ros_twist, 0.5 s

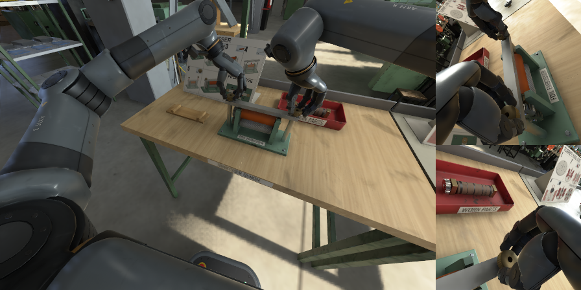R 585 -110 158, 1 0 -100, 52 -86 1, 22, tips 12 28 123, 25 64 125, 6 69 125, -14 60 121. L 613 113 157, 0 -1 -100, -10 99 -1, 20, tips 21 -28 123, 25 -64 124, 6 -67 125, -14 -60 121. Base. Camera 127 23 423, 65 19 -73, 27 -96 0

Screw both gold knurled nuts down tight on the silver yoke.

right_twist: {linear: {x: 0.000, y: -0.002, z: 0.000}, angular: {x: 0.00, y: 0.01, z: -0.81}}
right_gripper: {position: 0.002}
right_thumb: {thumb_x: -0.003, thumb_y: -0.005, thumb_z: 0.003}
right_index: {index_x: -0.001, index_y: 0.001, index_z: 0.000}
right_middle: {middle_x: 0.000, middle_y: 0.004, middle_z: 0.001}
right_ring: {ring_x: 0.000, ring_y: -0.002, ring_z: 0.000}
left_twist: {linear: {x: 0.000, y: 0.001, z: -0.001}, angular: {x: 0.00, y: -0.01, z: -0.82}}
left_gripper: {position: 0.002}
left_thumb: {thumb_x: -0.002, thumb_y: -0.006, thumb_z: -0.004}
left_index: {index_x: 0.000, index_y: 0.005, index_z: -0.002}
left_middle: {middle_x: 0.000, middle_y: 0.001, middle_z: -0.002}
left_ring: {ring_x: 0.000, ring_y: 0.000, ring_z: 0.000}
cmd_vel: {linear: {x: 0.000, y: 0.000}, angular: {z: 0.002}}
